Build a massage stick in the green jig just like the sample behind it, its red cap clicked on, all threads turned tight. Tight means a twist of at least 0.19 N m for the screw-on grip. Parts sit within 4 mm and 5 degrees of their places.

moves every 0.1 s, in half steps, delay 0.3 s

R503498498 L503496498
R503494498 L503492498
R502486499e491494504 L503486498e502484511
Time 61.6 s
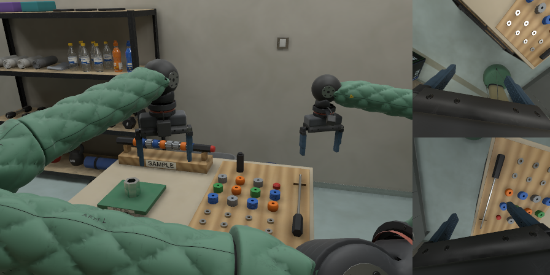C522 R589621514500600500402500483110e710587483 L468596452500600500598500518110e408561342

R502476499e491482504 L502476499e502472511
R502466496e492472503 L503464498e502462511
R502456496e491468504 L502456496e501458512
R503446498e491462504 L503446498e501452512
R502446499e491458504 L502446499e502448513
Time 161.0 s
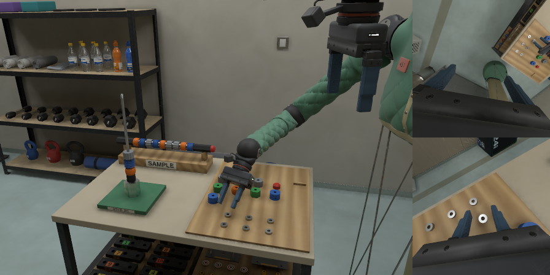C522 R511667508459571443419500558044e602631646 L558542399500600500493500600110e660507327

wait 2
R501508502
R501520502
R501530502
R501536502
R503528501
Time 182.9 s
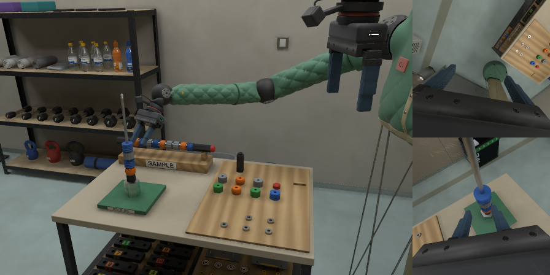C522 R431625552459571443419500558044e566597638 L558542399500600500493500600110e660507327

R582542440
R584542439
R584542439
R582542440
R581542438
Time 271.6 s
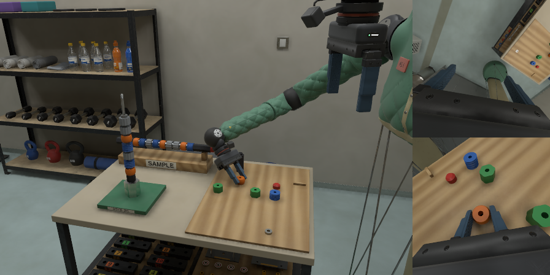C522 R530675566550570449429500430038e604615666 L557542399500600500493500600110e660507327

R442414496500524500500
R423418494498532501500
R416418494498536501500e469492482
R417420495500536500500
R416420494500536500500
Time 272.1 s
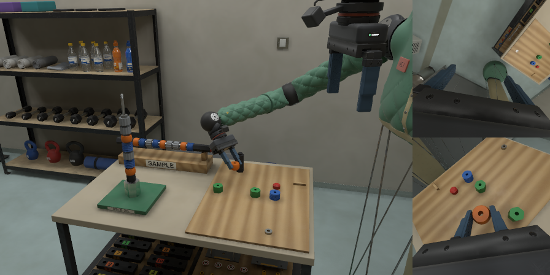C522 R522656565544571445421501438038e601609669 L558542399500600500493500600110e660507327

R416418494498536501500
R416418496498536501500
R417420498498536501500
R418420497500536500500
R416418496500536500500
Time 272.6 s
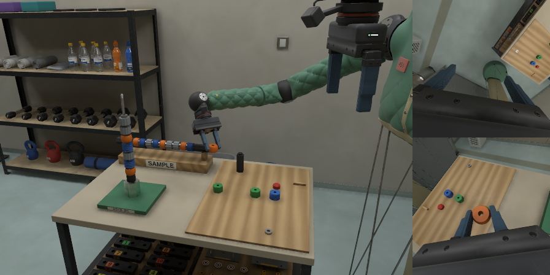C522 R499635563524571433406501467038e594605666 L557542399500600500493500600110e660507327

R414418498499536503500
R414418498499536503500
R417420498501536502500
R417418498500536500500
R415416499498536501500
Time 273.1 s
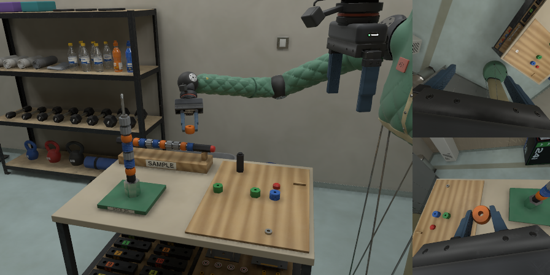C522 R476614562501571429400501499038e584598662 L557542399500600500493500600110e660507327

R416418501499536503500
R418420500501536502500
R418418500500536500500
R418420500500534500500
R424428491501530502500
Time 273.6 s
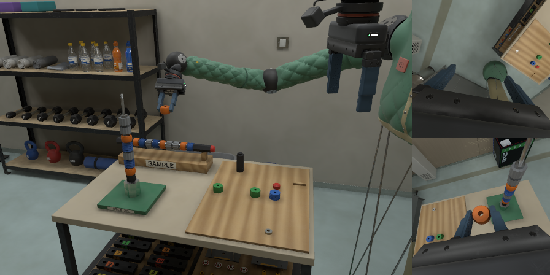C522 R453594561479571432405501530038e573589656 L557542399500600500493500600110e660507327

R434436481501524502500
R451452473501514502500
R463464470
R478478474
R490486485498502501500
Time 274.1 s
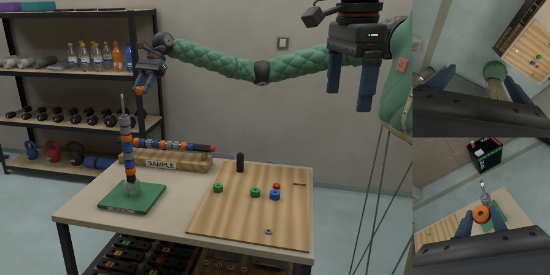C522 R432575559461571441417501555038e561577646 L557542399500600500493500600110e660507327

R498492497
R501494502
hold
hold
R498498494
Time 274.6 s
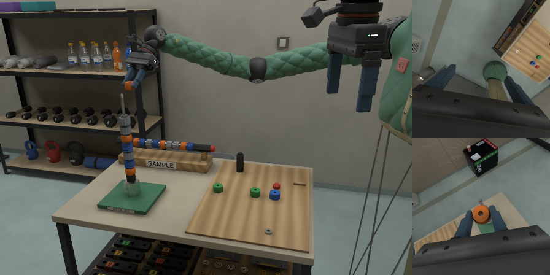C522 R426570553459571442419500558038e556573639 L557542399500600500493500600110e660507327

R490498485
R482498473
R478500467
R480500470
R484500477
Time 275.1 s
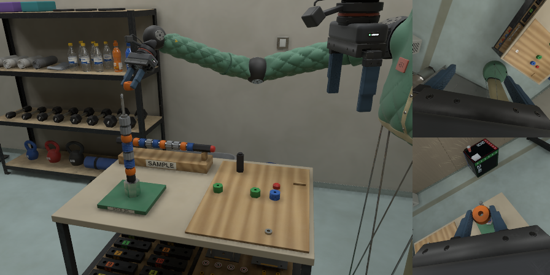C522 R425570551459570442419500558038e554573637 L558542399500600500493500600110e661507327

R492504488e483502461
R499510496
R503512501
R502508503
R502504503
